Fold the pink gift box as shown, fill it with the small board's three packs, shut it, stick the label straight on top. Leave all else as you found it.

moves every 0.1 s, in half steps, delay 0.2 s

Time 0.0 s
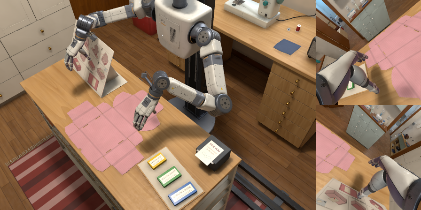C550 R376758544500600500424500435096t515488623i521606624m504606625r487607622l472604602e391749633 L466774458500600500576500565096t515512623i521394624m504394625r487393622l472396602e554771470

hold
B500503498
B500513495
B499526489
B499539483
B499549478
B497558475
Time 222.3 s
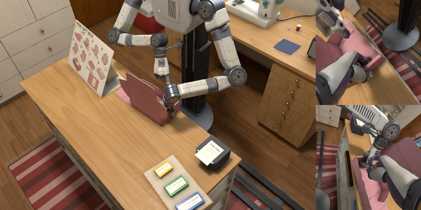C550 R491779522500600500506500400000t533578595i529610621m505541564r490538559l478537555e424755593 L496808489520595478560470426005t516462623i521442623m505443623r488446620l472442609e575755502

R497502507 L497504507 B500505497
R499500506500498500500 L499504506m500508497 B500505497
R495500507 L498504509 B500506497
R493500507 L498504511500498498500 B501506497
R494500509502498500500 L498504511 B501507496
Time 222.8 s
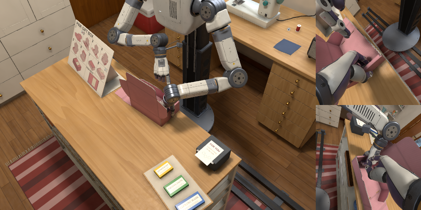C550 R491779522500600499505499400000t533578595i529610621m505541564r490538559l478537555e425755594 L496808489520595478560470426005t515462623i521442623m504443623r488446620l472442609e576756500

R494502509 L496504509 B500507496
R494500509500498500500 L496504511498498500500 B500508496
R494500511 L496504513 B501508496
R492500510500498500500 L496504513500498498500i500511496 B501509495
R492502510 L494504513 B500509495
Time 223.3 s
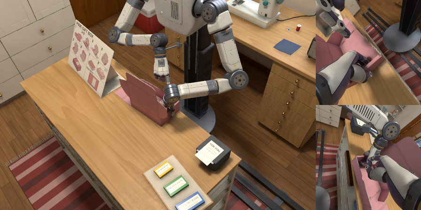C550 R491779523500600500506500400000t533578595i529610621m505541564r490538559l478537555e425755595 L496808489520595477561470427005t515462623i521442623m504443623r488446620l472442609e577757498

R492500512500498500500 L494504513500498498500 B500510495
R492500514500498500500 L495504515 B501510495
R490500514500496500500 L495504515500498498500 B501511494
R488502512 L493504516500498498500 B500511494
R490500514500498500500 L493504516 B500512494
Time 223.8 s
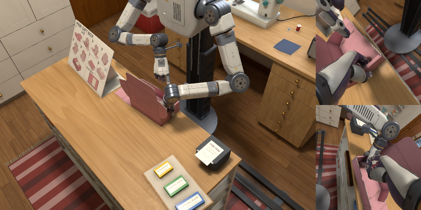C550 R491779522500600500505500400000t533578595i529610621m505541564r490538559l478537555e426755596 L496808489520595478561470426005t515462623i522442624m504443623r488446620l472442609e577758494

R490500514500498500500 L493504518500498500500 B501512494
R489500514 L493504518500496500500 B501513493
R487502515500496500500 L491504516 B500513493
R487500517 L491504518498498498500 B500513493
R489500516502496500500 L491504518500498498500 B500513493
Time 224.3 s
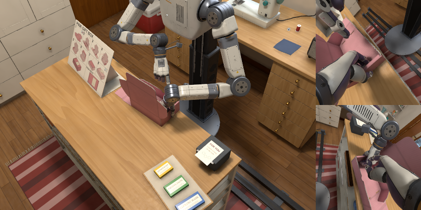C550 R491779522500600500505500400000t533578595i529610621m505541564r490538559l478537555e427754598 L496808489520595478561470427005t515462623i522442624m504443623r488446620l472442609e578759490

R487500515 L491504518500496498500 B500514492
R487500517500498500500 L489504518t501471486 B500515492
R487500517500496500500 L489504518500498498500i499510497r500501500 B500515492
R485502517 L489504518500498498500 B500515492
R483502518500496500500 L490504520500496498500 B500515492
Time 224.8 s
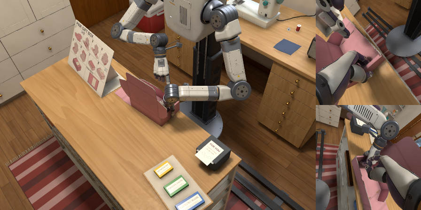C550 R491779522500600500505500400000t533578595i529610621m505541564r490538559l478537555e429753601 L496808489520595478561470426005t515462623i522442624m504443623r488446620l472442609e578761485

R485500517 L489504518 B500515492
R483500519500496500500 L488504521500496500500 B499516492
R483500518e480486524 L488504521 B499516492
R483500519500496500500 L488504521498496498500 B500517491
R483500518500496500500 L488504521 B500517491
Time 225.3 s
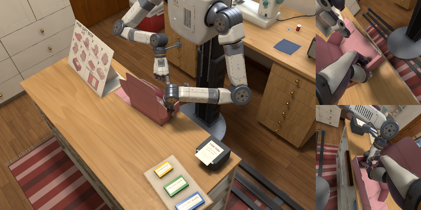C550 R491779523500600500506500400000t533578595i529610621m505541564r490538559l478537555e432751604 L496808489520595478561470427005t515462623i521442624m504443623r488446620l472442609e579763480

R481500518500496500500 L485504519500496498500m500507497r500502499 B499517491
R481502518500496500500 L485504519500496500500 B499517491
R481502520 L485504519 B499517491
R481500518500496500500 L485504519498496498500 B498518491
R479500518502496500500 L483504519 B498518491
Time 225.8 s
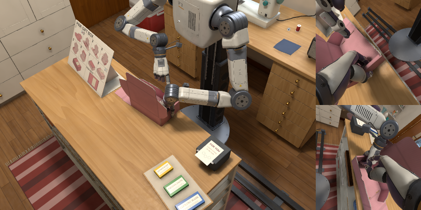C550 R491779523500600500506500400000t533578595i529610621m505541564r490538559l478537555e435747608 L496808489520595478561470426005t515462623i521442624m504443623r488447620l472442609e578765475

R481500518500496500500 L486504521500496498500 B499518490
R481500520500496500500 L486504521500496498500 B499518490
R479502520500496500500 L483504519500496500500 B498518490
R477502521500496500500 L483504519498496500500 B498518490
R479500518500496498500 L484504521500496498500 B498518490
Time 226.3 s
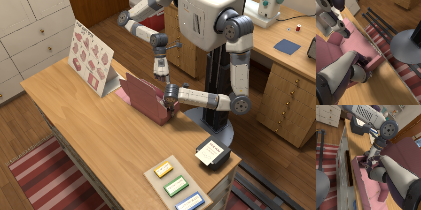C550 R491779523500600500506500400000t533578595i529610621m505541564r490538559l478537555e440743613 L496808489521595478561470426005t515462623i521442624m504444623r488447620l472442609e577767470

R479498516500496500500 L482504522500496498500 B498518491
R477500519500496500500 L482504522500496498500e482510522 B498519491
R477502519500496500500 L481504520498496500500 B497519490
R477500519500496500500 L481504520498496500500 B497519490
R477500521500496500500 L483504519500496498500 B498519490
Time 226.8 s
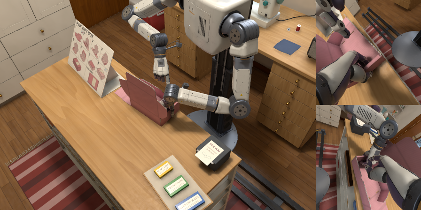C550 R490779523500600500506500400000t533578595i529610621m505541564r490538559l478537555e446737618 L496808489521595478561470426005t515462623i521442624m504444623r488447619l472442609e576769466

R477500519502496500500 L481504520500496498500 B497518490
R477502517502496498500 L481504518500496498500 B497518490
R477500519500496500500 L481504520498496500500 B497518490
R475502517500496500500 L481504520498496498500 B497519490
R477500517500496500500 L481504520500496498500 B497518491
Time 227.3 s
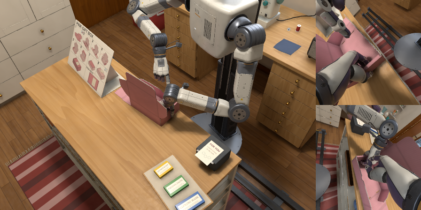C550 R490779523500600500506500400000t533578595i529610621m505541564r490538559l478537555e455731623 L496808489521595478561470426005t515462623i521442624m504444623r488447619l472442609e575770462

R477500517500496500500 L479504518500496498500 B496518491
R475500517500496500500 L479504518r501503499 B496518490
R477502519500496500500 L481504518498496500500 B497519490
R477502517500496500500 L481504518500496500500 B496518490
R474500515 L479504516500496498500 B496517491
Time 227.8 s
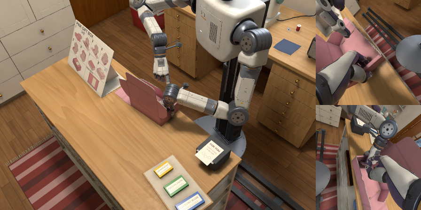C550 R490779523500600500506500400000t533578595i529610621m505541564r490538559l478537555e464725626 L495808489521595478560470426005t515462623i521442624m504444623r488447619l472442609e574771458

R476500515500496500500 L481504518498496498500 B496517491
R474500515500496498500 L479504518498496498500 B496518491
R476502515500496498500 L481504516500496500500 B496518490
R476500515500496500500 L481504516500496500500 B496517490
R476500515 L480504514 B495516491
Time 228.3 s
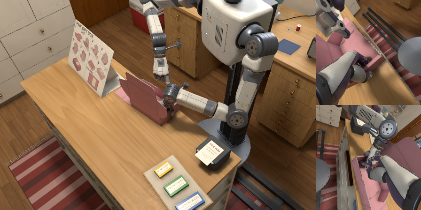C550 R490779523500600500506500400000t533578595i529610621m505541564r490538559l478537555e474720627 L495808489521595478560470426005t515462623i521442624m504444623r488447620l472442609e573771455

R476502515500496500500 L481504516498496498500 B496516492
R476502515 L481504516 B496516491
R478500512500496500500 L480504514500496498500 B496515491
R478500512 L482504514m501506498r500503498 B496515492
R476500515500496500500e499480506 L480504514500496498500 B495515492
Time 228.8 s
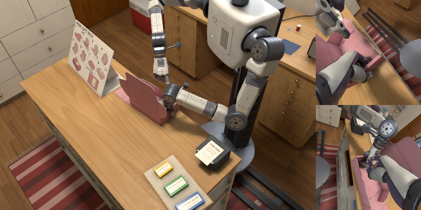C550 R490779523500600500505500400000t533578595i529610621m505541564r490538559l478537555e484716628 L495808490520595478560470426005t515463623i521442624m504444623r488447620l472442609e572771452

R478502512 L480504514498496500500 B495515492
R478500512500496500500 L482504514498496500500 B496515492
R480502510 L482504514 B496514492
R478500510500496500500 L482504512500496498500 B495514492
R478500510 L482504512 B496513492
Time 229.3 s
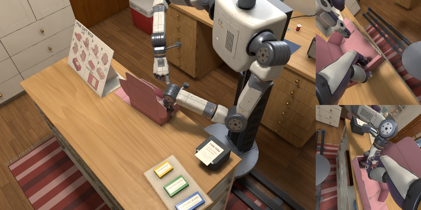C550 R490779523500600500506500400000t533578595i529610621m505541564r490538559l478537555e493712627 L495808490520595478561470426005t515462623i521442624m504443624r488447619l472442609e571771449

R478500512500498500500 L484504511500496498500 B496513493
R480502510500498500500 L484504511 B496512493
R480502510500496500500 L484504511498498498500 B496512493
R481500510 L484504511498498498500 B496512493
R481500510 L484504511500496498500 B496512494
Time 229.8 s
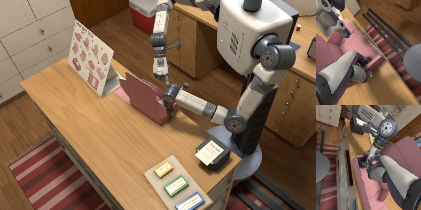C550 R490779523500600500505500400000t533578595i529610621m505541564r490538559l478537555e501711625 L495808490520595478560470426005t515463623i521442624m504444624r488447619l472442609e570770447

R481500508500498500500 L483504509 B496511494
R483500507 L485504509 B496510494
R483500507500496500500 L485504509498498500500 B496510494
R483502507 L485504509 B496510494
R483502505 L487504509500496498500 B497510495
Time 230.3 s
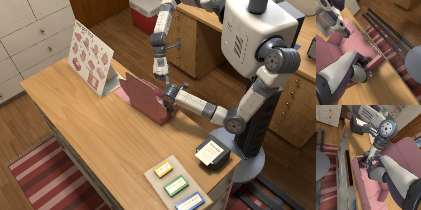C550 R490779523500600500505500400000t533578595i529610621m505541564r490538559l478537555e508710623 L495808490521595478560470426005t515463623i521442624m504444624r488447619l472442609e569769446

R485500507500498498500 L487504509 B497509495
R485500507 L487504507 B496508495
R487500507500498500500 L489504506498498500500 B497508495
R487502509 L489504506 B498508496
R487502505500498500500 L489504506 B497507496
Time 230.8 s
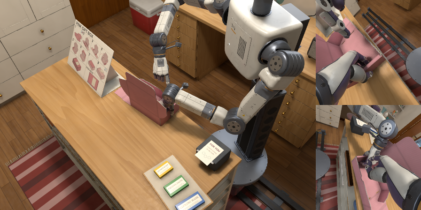C550 R490779523500600500505500400000t533578595i529610621m505541564r490538559l478537555e514709621 L495808490521595478560470426005t515463623i521442624m504444624r488447619l472442609e569768444

R489502504 L489504504500498498500 B497506496
R489500504500498500500 L491504506 B498506496
R489500504 L493504505 B498506497
R489502504 L493504505 B497505497
R493502503 L493504503498498498500 B498505497
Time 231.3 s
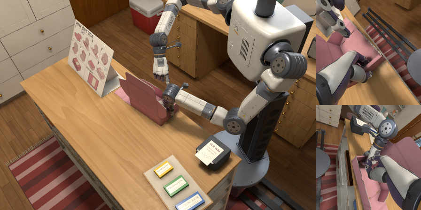C550 R490778523500600500505500400000t533578595i529610621m505541564r490538559l478537555e517709619 L495808490520595478561470426005t515463623i521442624m504444624r488447619l472442609e569767443

R495500505500498500500 L495504505 B499504498
R493500503 L494504503 B498504498
R492500502 L494504503 B498503498
R494500501 L496504503 B499503498
R496500501 B499502499
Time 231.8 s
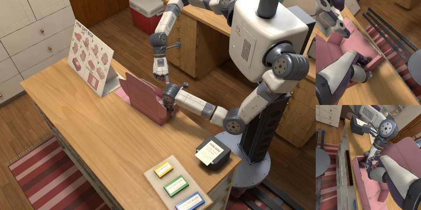C550 R490779523500600500506500400000t533578595i529610621m505541564r490538559l478537555e520709618 L495808490520595477561470426005t515462623i521442624m504443624r488447619l472442609e569766443

R496502503 L496504503
B500501499
R498500502 L498504502500498498500
hold
hold
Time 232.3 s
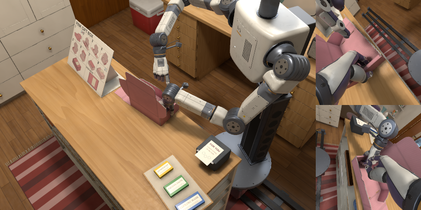C550 R490779523500600500505500400000t533578595i529610621m505541564r490538559l478537555e521709617 L495808490520595477560470426005t515463623i521442624m504444624r488447619l472442609e568766443

R498502500
hold
L500504500
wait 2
L498500500500500500500e493494485
Le478484457
L498500500e464472438
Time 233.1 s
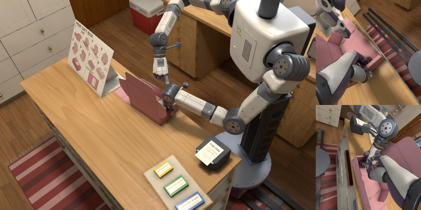C550 R490779523500600500505500400000t533578595i529610621m505541564r490538559l478537555e521709617 L495808490521595478561470427005t515463623i521442624m504443624r488447619l472442609e568766443

Le457464433
Le455456437
Le454452442
Le453446448
Le452442454
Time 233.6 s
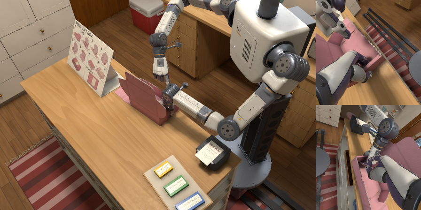C550 R490779523500600500505500400000t533578595i529610621m505541564r490538559l478537555e521710617 L495808490520595478561470426005t515462623i521442624m504443624r488447619l472442609e561759429

Le454438462
Le453434466
Le452432475
Le453430480
Le455430488
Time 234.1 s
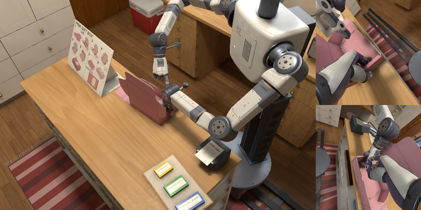C550 R490779523500600500505500400000t533578595i529610621m505541564r490538559l478537555e521709617 L495808490520596478561470426005t515462623i521442624m504443624r488447619l472442609e549745418

Le469450496
hold
hold
hold
Re504508501
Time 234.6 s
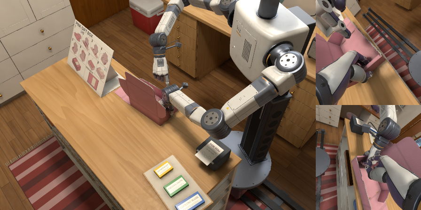C550 R490779523500600500505500400000t533578595i529610621m505541564r490538559l478537555e521710617 L495808490520595478561470426005t515462623i521442624m504443624r488447619l472442609e541732415

Re510524500
Re515532501
Re516538499
Re516536499
Re518542497
Re519544494
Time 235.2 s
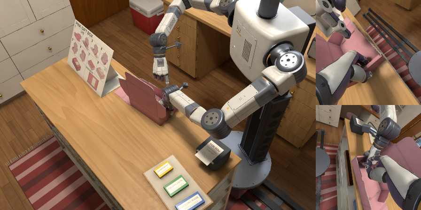C550 R490779523500600500505500400000t533578595i529610621m505541564r490538559l478537555e524715618 L495808490520596478561470426005t515462623i521442624m504443624r488447619l472442609e541732415

Re521548492
Re522550490
Re522554486
Re525556483
Re526560477
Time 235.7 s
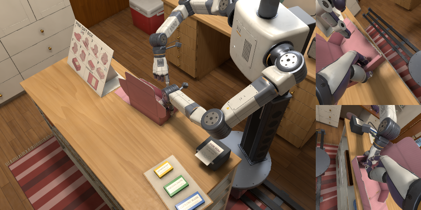C550 R490779523500600500505500400000t533578595i529610621m505541564r490538559l478537555e529726616 L495808490520596478561470426005t515462623i521442624m504443624r488447619l472442609e541732415

Re529564472
Re527562468
hold
hold
hold
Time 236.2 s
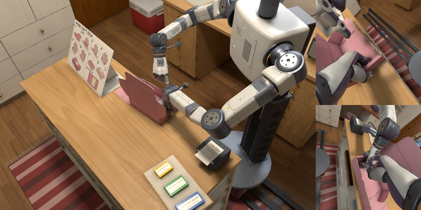C550 R490779523500600499505499400000t533578595i529610621m505541564r490538559l478537555e536741610 L495808490520596478561470426005t515462623i521442624m504443624r488447619l472442609e541732415

R488504512496508501500e514500508
R475506529492518502500e526496517 L499500496500502498500t502473487i499509496
R466510543490528502500 L492500479500514500500
R460512548489532504500 L484500460498528500500t502474488i499509497
R457514551487534505500 L477502445498536500500
